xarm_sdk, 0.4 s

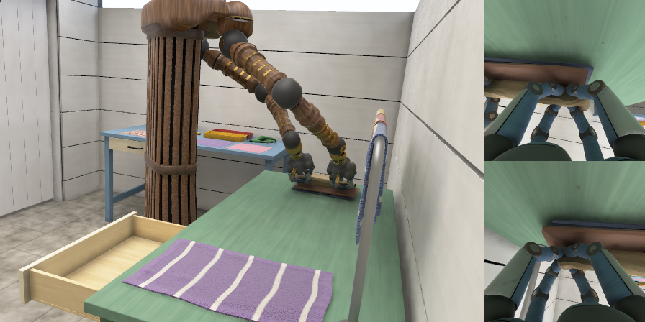R 621 -459 864, 57 33 -75, -6 93 36, 13, tips 0 -15 176, 16 -2 175, -2 18 176, -13 1 175. L 481 -320 864, 56 33 -76, -82 16 -54, 15, tips 0 19 178, 17 1 177, -1 -16 177, -15 -2 176. Base. Camera -611 -1829 1343, 43 88 -22, 90 -42 7
right.set_servo_cartesian([621.0, -459.1, 863.8, 154.3, 33.6, 168.6])
right.set_gripper_position(58)
right.move_thumb(0.0, -15.2, 175.5)
right.move_index(15.9, -1.6, 175.4)
right.move_middle(-1.6, 17.7, 176.0)
right.move_ring(-13.3, 0.5, 174.6)
left.set_servo_cartesian([480.5, -319.8, 863.8, -144.3, 21.0, -86.5])
left.set_gripper_position(65)
left.move_thumb(0.0, 18.8, 177.6)
left.move_index(17.0, 1.1, 177.1)
left.move_middle(-0.7, -15.8, 176.7)
left.move_ring(-14.7, -1.9, 176.4)
base.move(0.0, 0.0, 0.0)

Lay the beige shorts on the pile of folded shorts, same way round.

right.set_servo_cartesian([622.6, -457.7, 865.9, 154.2, 33.6, 168.7])
right.set_gripper_position(153)
right.move_thumb(0.0, -29.2, 179.1)
right.move_index(30.7, 0.3, 179.6)
right.move_middle(0.8, 29.7, 179.7)
right.move_ring(-29.9, -0.1, 179.1)
left.set_servo_cartesian([482.4, -317.5, 865.9, -144.3, 21.0, -86.5])
left.set_gripper_position(146)
left.move_thumb(0.0, 27.9, 178.9)
left.move_index(28.9, 0.0, 178.9)
left.move_middle(0.0, -28.0, 178.6)
left.move_ring(-33.4, 1.2, 179.7)
